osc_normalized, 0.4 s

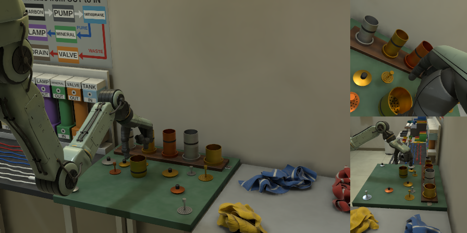R 648 144 101, 0 0 -100, 100 2 0, 53, tips 20 7 148, 20 105 150, 8 53 90, -13 48 80. Base. Camera -595 -1107 895, 71 61 -36, 64 -77 -4

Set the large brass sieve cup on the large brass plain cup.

[-0.019, -0.013, -0.035, 0.000, 0.000, 0.000, 0.07, 0.000, 0.000, 0.000, 0.000, 0.000, 0.000, 0.000, 0.000, 0.000, 0.000, 0.000, 0.000, 0.000, 0.000, 0.000]
